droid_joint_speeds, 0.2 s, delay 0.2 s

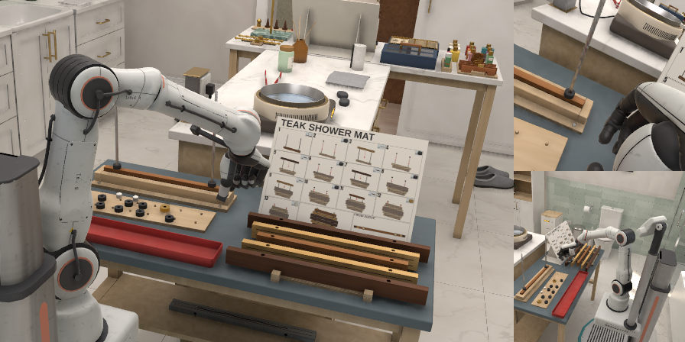R joints 33 4 114 29 48 -66, 570 -178 100, 1 20 -98, 100 -5 0, 16, tips 25 40 154, 24 93 157, 9 62 105, -14 57 94, -31 55 85. Torso joints 284. Base. Camera -881 -625 856, 88 23 -41, 28 -96 7

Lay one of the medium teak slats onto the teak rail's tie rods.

[0.00, 0.00, 0.00, 0.00, 0.00, 0.00, 0.49, 0.000, -0.150, 0.079, 0.024, 0.173, 0.069, -0.008, 0.164, 0.242, 0.000, 0.000, 0.000, 0.000, 0.000, 0.000, 0.000, 0.000, 0.000, 0.00]
